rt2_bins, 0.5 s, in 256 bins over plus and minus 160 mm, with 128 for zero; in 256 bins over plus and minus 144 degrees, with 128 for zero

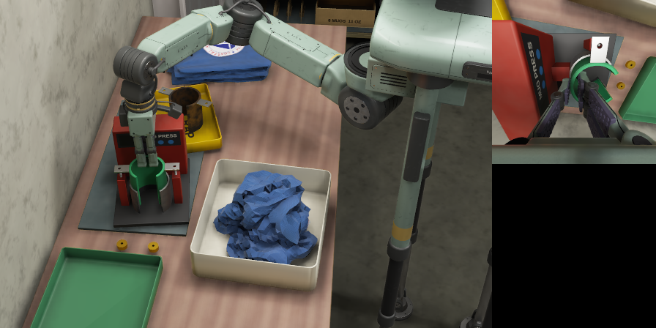R 673 235 128, 0 1 -100, -34 94 1, 12. Base. Camera 31 1442 1354, 24 -69 -68, -95 -30 -2

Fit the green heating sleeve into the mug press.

0 128 128 124 128 128 128 255 128 128 128
